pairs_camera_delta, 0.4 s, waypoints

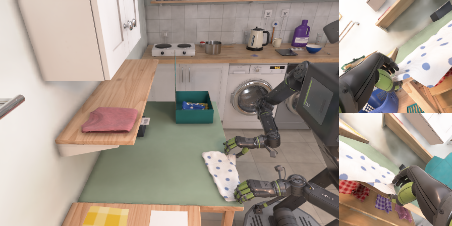R 315 215 1174, -60 67 44, -80 -54 -27, 31, tips 15 22 125, 21 68 125, 4 67 125, -12 67 121, -28 91 109. L 298 351 951, -59 68 43, 81 53 26, 30, tips 15 -22 125, 21 -67 126, 4 -67 125, -13 -67 122, -28 -67 109. Base. Camera 1625, -3 -86 -51

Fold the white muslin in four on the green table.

R: position x=+4 y=-2 z=-1 rotation rx=+0.3 ry=-0.1 rz=+0.2 grip=-14 thumb thumb_x=+0 thumb_y=+7 thumb_z=+0 index index_x=+0 index_y=-7 index_z=+0 middle middle_x=+0 middle_y=-8 middle_z=+0 ring ring_x=+0 ring_y=-8 ring_z=+0 little little_x=+0 little_y=+0 little_z=+0 | L: position x=+4 y=-3 z=-2 rotation rx=+0.5 ry=+0.0 rz=-0.1 grip=-8 thumb thumb_x=+0 thumb_y=+1 thumb_z=+0 index index_x=+0 index_y=+10 index_z=+0 middle middle_x=+0 middle_y=+8 middle_z=+0 ring ring_x=+0 ring_y=+10 ring_z=+0 little little_x=+0 little_y=+8 little_z=+0 | base forward=+1 left=+0 turn_left=+0.0
